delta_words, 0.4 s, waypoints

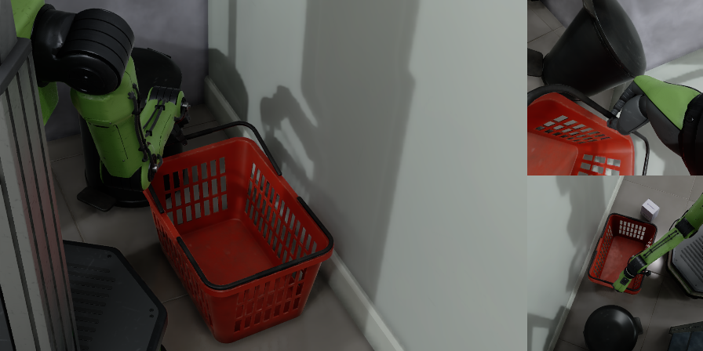R -144 1308 1623, 34 93 11, -29 -1 96, 0, tips 16 36 124, 17 55 124, 7 45 63, -10 43 56. Camera 1603, 2 66 75, 100 -4 0

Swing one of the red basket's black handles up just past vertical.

R right 17 up 49 near 26 tipnear 5 tipright 1t505529487i505475486r500500500
